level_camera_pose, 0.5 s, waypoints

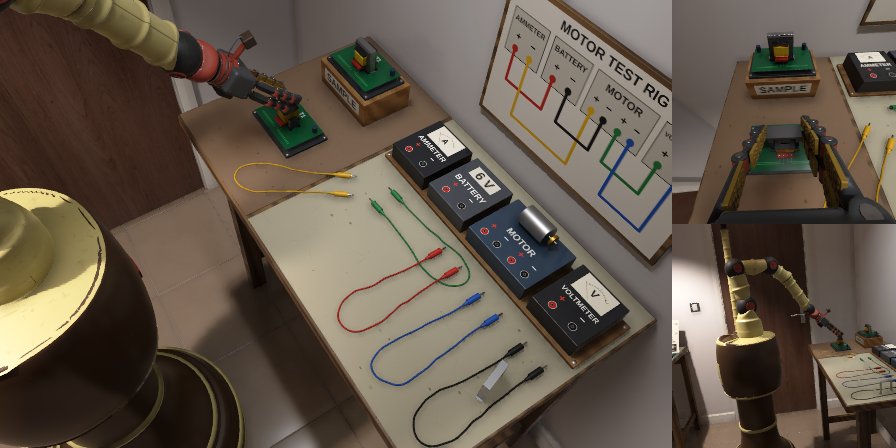R -124 902 965, 61 70 38, 53 0 -85, 54. Camera 1851, -1 83 56, 100 1 0
R469726491561570538553500415054

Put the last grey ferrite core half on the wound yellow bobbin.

R469728491561570537552499415042
